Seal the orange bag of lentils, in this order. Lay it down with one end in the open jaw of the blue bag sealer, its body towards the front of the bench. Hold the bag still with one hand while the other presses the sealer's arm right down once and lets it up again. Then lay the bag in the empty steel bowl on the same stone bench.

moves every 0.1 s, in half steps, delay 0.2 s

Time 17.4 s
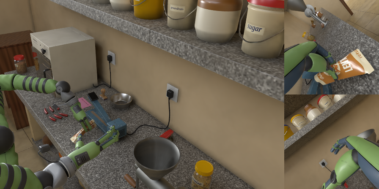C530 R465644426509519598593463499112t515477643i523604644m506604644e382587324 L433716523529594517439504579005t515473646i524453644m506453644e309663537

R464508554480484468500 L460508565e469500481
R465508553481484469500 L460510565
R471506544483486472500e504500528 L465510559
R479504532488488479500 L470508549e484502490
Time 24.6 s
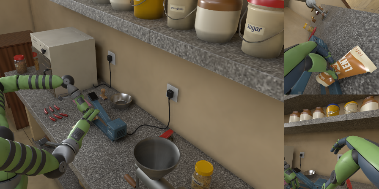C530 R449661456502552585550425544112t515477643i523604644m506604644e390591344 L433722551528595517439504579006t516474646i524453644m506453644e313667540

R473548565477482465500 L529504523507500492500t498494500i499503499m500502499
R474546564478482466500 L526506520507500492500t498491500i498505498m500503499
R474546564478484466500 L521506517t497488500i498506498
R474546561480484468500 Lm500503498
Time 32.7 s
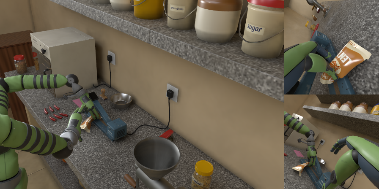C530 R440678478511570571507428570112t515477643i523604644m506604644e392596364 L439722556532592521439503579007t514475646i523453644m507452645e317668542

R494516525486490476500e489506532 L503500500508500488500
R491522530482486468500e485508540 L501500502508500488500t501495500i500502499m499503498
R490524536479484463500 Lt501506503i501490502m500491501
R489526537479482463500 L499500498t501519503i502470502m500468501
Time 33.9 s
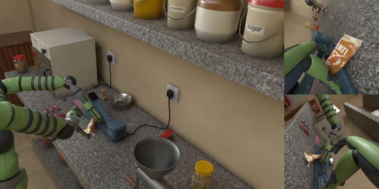C530 R438691494538577552455466583112t515477643i523604644m506604644e385601382 L440722557538589525439503579096t515513644i523403644m507400643e314671541

R489530537477482462500 Lt499504497m498499500
R490526536479484463500 Lt500503497m498501500
R490522529482486471500 Lm498502501
R492516522487490477500
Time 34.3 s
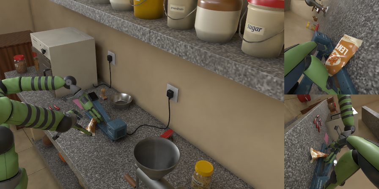C530 R437696501550573546441489580112t515477643i523604644m506604644e379605391 L440722557538589525440503580099t515515643i523404644m507399642e314671541

R496510511492494486500 Lm498502501
Lm497503501
R500500500 Lm497503501
Lm498504500
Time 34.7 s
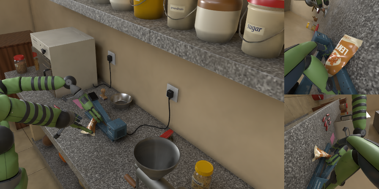C530 R436698504555571544437500578112t515477643i523604644m506604644e377606395 L440722556538589525440503580098t515515643i523404644m506400643e314671541

Lm498504500
Lm498504500
hold
L498494501m498504500
L492480496
L485464491m498504500
L478444485
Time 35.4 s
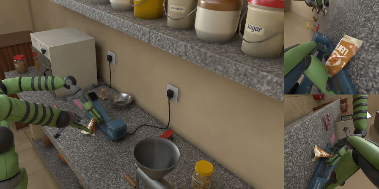C530 R436698504555571544437500578112t515477643i523604644m506604644e377607395 L439721556539589525440503580096t515515643i523404644m506404643e314670541

R498500501 L471432482t500500502i500502500m500504500
R496506518500498500500 L466422489t500495502i500508500m501508500e475470481
R494512541500496500500 L462414500500498503500t500487501i500511500m501512500e478468482
R492520567500492500500 L460406514i500512500m501512500
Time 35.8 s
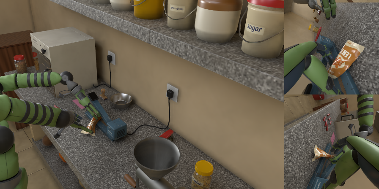C530 R436699505555571544437500578112t515477643i523604644m506604644e377607395 L435711554538589526439503579091t515514644i523407644m505410644e310665538

R492524583500490500500 L460398527499498506500i500512500m501512500
R492530593500490500500 L470400539i500512500m500511500
R493532595502490499500 L485406552499498506500t500495499i500511500m500505500
R494534592503490500500 L507422563501498504500t500493501i500506500m500504500
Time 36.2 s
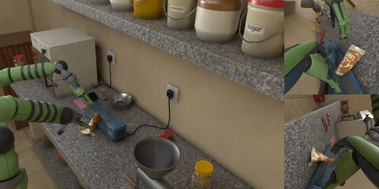C530 R435703518553571546433501574112t515477643i523604644m506604644e378617405 L428694558536590526438502579064t515504644i523423644m506426644e307658535

R498538584503490500500 L525438570501498504500t500489502i500503500
R502544570503490500500 L535462564t500488501
R508548558502492499500 L536484548t500499500i500503499m500501500
R510552545502492499500 L524496527501500502500t500496501i499505499m500503500
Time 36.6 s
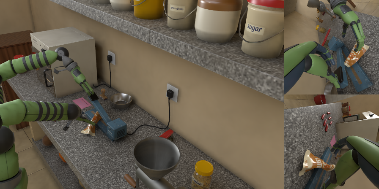C530 R434710533550571550429500571112t515477643i523604644m506604644e379631415 L431683570534591526438501578048t515493646i523429644m506430644e316652538

R511554537500494500500 Lt500499500i499500500m499500500
R511550524 L503498500t500493501i500501500m500501500
R510542515 Lt500500499i501497500m500498500
R506536508502498499500 Lt500499500i501498500
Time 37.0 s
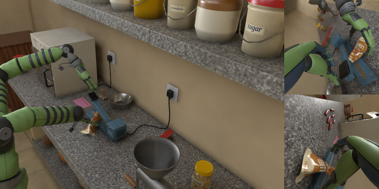C530 R436719541548571551426500568112t515477643i523604644m506604644e383645420 L434683573533591526438500578043t515489646i522432644m506431644e320652540

R502530503 L499498498m500499500
R501522502
hold
R500502497
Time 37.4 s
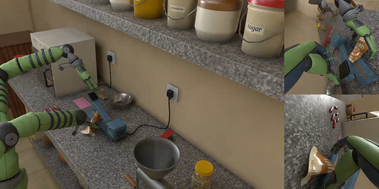C530 R437725542548571552426500567112t515477643i523604644m506604644e384651422 L434683573533591526438500578044t515488646i523430643m506430644e320652540

hold
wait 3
Rt500503500i500498500m500497500
Rt500508501i500493500m500492500
Rt500508503i500489500m500488500
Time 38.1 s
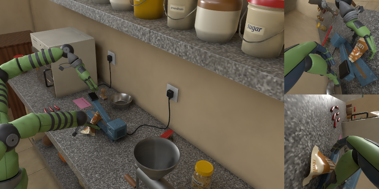C530 R437725542548571552426500567110t515479643i523604644m506603644e385651422 L434683573533591526438500578044t515488646i523430643m506430644e320652540

Rt500510500i500489500m500488500
Ri500489500m500488500
Rt500504498i500489500m500488500
Rt500505500i500489500m500488500
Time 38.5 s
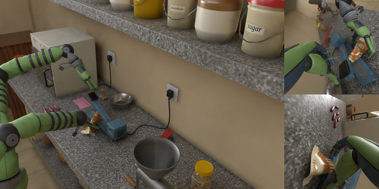C530 R437725542548571552426500567083t516491644i523590644m506588644e385651422 L434683573533591526438500578044t515488646i523430643m506430644e320652540

Rt500508499i500488500m500489500
Rt500510500i500494500m500495500
Rt500507501i500494500m500496500
Rt500509501
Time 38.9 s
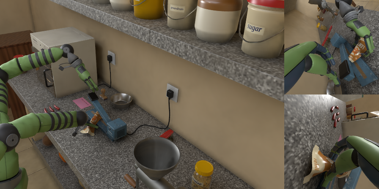C530 R437725542548571552426500567064t515497645i523576644m506575644e385651422 L434683573533591526438500578044t515488646i523430643m506430644e320652540

Rt500502500i500499500m500499500
Rt500503501i500496499m500497500
Rt500507501i500492498m500495499
Rt500511502i499490498m500494499
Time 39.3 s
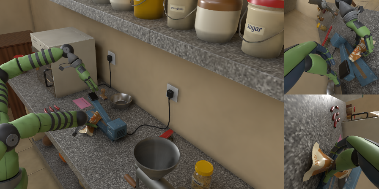C530 R437725542548571552426500567055t515502646i523573644m506572644e385651422 L434683573533591526438500578044t515488646i523430643m506430644e320652540

Rt500510502i499492499m500495499
Rt500509501i499493499m500495499
Rt500507500i500495499m500495499
Rt500506500i500495500m500495500
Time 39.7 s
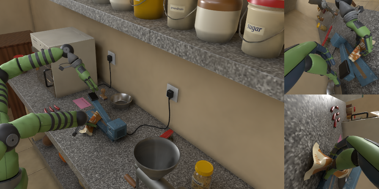C530 R437725542548571552426500567034t515515648i522562642m506565642e385651422 L434683573533591526438500578044t515488646i523430643m506430644e320652540

Rt500506500i500495500m500495500
Rt500506500i500495500m500495500
Rt500506500i500495499m500495500
Rt500506500i500495499m500495500
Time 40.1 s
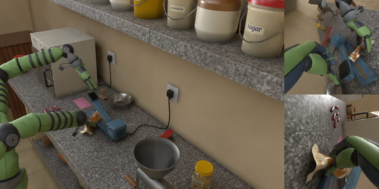C530 R437725542548571552426500567020t515522648i522556642m506559642e385651422 L434683573533591526438500578044t515488646i523430643m506430644e320652540

Rt500506500i500495500m500495500
Rt500505500i500495500m500495500
Rt500505499i499495499m500495499
Rt500506499i499494498m500495499
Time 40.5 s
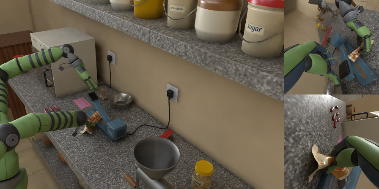C530 R437725542547571552426500567010t515527648i522551642m506553643e385651422 L434683573533591526438500578044t515488646i523430643m506430644e320652540

Rt500507500i499494499
Rt501508500i500494499m500495499
Rt501509500i499494499
Ri499494498
Rm500495499
hold
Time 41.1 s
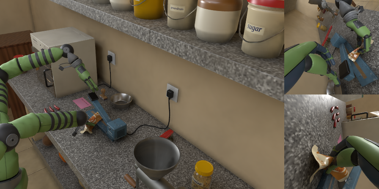C530 R437725542547571552426500567008t515526647i522548643m506550643e385651422 L434683573533591526438500578044t515488646i523430643m506430644e320652540

Rt501508500
Ri499495499
Rt501507500m500496499
hold
Rt501506500
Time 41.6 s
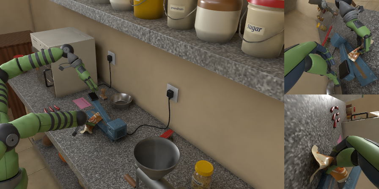C530 R437725542547571552426500567007t515526647i522548643m506549644e385651422 L434683573533591526438500578044t515488646i523430643m506430644e320652540

Rt501505500i500497499
Rt500504500m499497499
Ri500498499
R501500502498502501500t500503500m500498499
R503498508498506504500i500499499
R507496515495512507500
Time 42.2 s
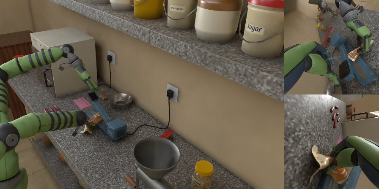C530 R437725542547571552426500567008t514525647i523548643m506548644e385651422 L434683573533591526438500578044t515488646i523430643m506430644e320652540

R511494520493516508500
R509494521492516506500i499498500
R508496519494514505500t501505500
R507498515495510504500t500505500i499498499
